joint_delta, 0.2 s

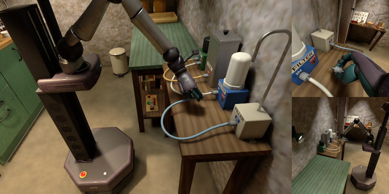R joints 6 49 1 93 94 -35 -16, 656 -157 876, 47 0 -88, 6 -100 3, 15, tips 17 30 124, 25 60 125, 9 60 125, -10 43 56, -22 41 51. Torso joints 680. Base. Camera 434 -797 1402, -3 78 -62, 100 -2 -7

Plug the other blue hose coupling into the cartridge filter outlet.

R507571517396543482477485t502532486i496485494m497484492r500500500l500500500 B500500500
